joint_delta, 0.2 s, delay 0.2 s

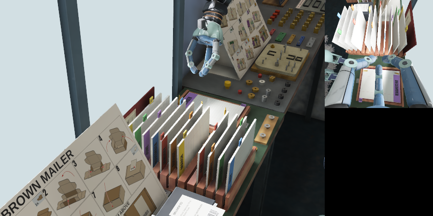R joints 0 32 92 41 74 -8, 462 157 219, -27 63 -72, 91 -7 -40, 19, tips 0 -17 146, 15 9 147, -15 9 146. Torso joints 289. Base. Camera -257 1131 894, 55 -62 -56, -74 -67 0

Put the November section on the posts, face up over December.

R390451521425394499501t500500500i500500500m500500500 B500500500
